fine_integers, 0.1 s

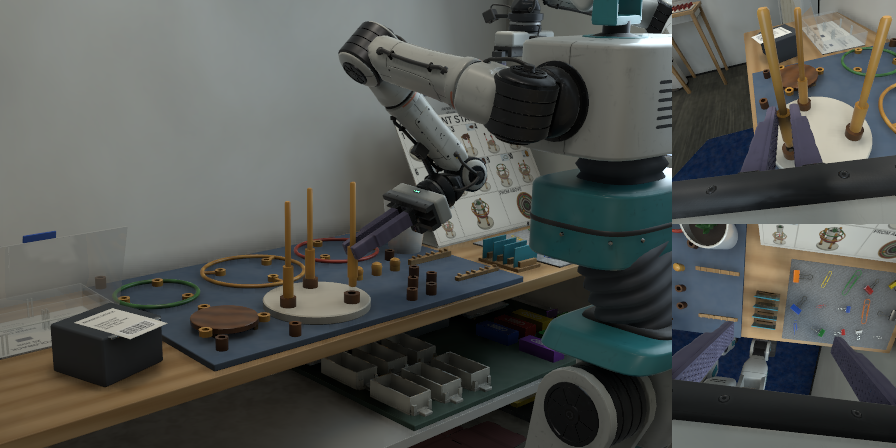R 435 -220 304, 0 0 -100, 0 -100 0, 128. L 358 284 123, 11 90 -41, 99 -13 -1, 16. Base. Camera -804 1261 552, 75 -61 -25, -63 -78 0
43548,-21996,30358,-31409,3,-5,12800,35820,28370,12261,-16309,-14274,-10454,1622,0,0,0

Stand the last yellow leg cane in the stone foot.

43539,-22006,30361,-31409,3,-6,12800,35763,28516,12267,-16213,-14293,-10494,22,-8,4,-3
